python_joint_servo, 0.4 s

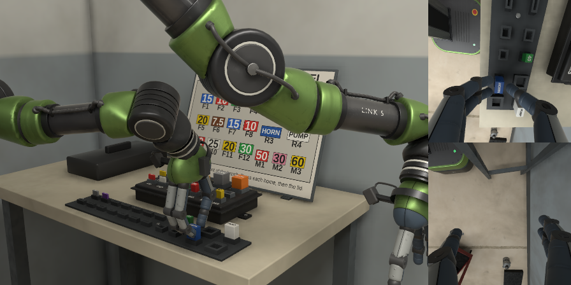R joints 34 37 42 -23 -112 -36, 492 -551 6, 0 0 -100, 100 0 0, 126, tips 0 -75 146, 12 74 147, -12 74 147. L joints -65 14 83 -41 -79 -111, 365 -204 43, 7 1 -100, 100 3 7, 21, tips 0 19 146, 12 -18 146, -12 -19 147. Torso joints 753. Base. Camera -225 -773 376, 73 64 -22, 66 -75 -1
right.servo_j([0.598, 0.641, 0.729, -0.400, -1.948, -0.635])
right.gripper.move(0.126)
right.move_thumb(0.000, -0.075, 0.146)
right.move_index(0.012, 0.074, 0.147)
right.move_middle(-0.012, 0.074, 0.147)
left.servo_j([-1.140, 0.239, 1.449, -0.713, -1.386, -1.944])
left.gripper.move(0.021)
left.move_thumb(0.000, 0.019, 0.146)
left.move_index(0.012, -0.018, 0.146)
left.move_middle(-0.012, -0.019, 0.147)
torso.move(0.753)
base.move(0.000, 0.000, 0.000)

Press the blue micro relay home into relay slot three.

left.servo_j([-1.140, 0.237, 1.441, -0.714, -1.378, -1.937])
left.gripper.move(0.020)
left.move_thumb(0.000, 0.017, 0.146)
left.move_index(0.012, -0.017, 0.146)
left.move_middle(-0.012, -0.017, 0.147)
